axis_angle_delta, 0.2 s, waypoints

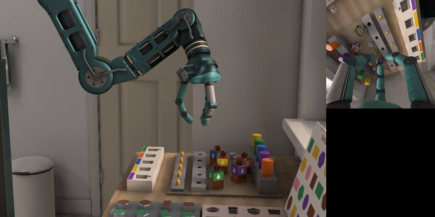R 480 -18 161, -1 1 -100, -52 85 1, 30, tips 0 -23 152, 20 11 152, -20 11 152. Base. Camera 471 -1232 422, -7 98 -19, 100 7 0

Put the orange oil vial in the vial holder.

position: 2.1 0.2 0.4; rotation: -0.82 -0.57 -0.08 0.6; gripper: 3.0; thumb: 0.0 0.0 -0.1; index: 0.1 0.0 0.0; middle: -0.1 0.0 0.0
base: 0.0 0.0 0.0
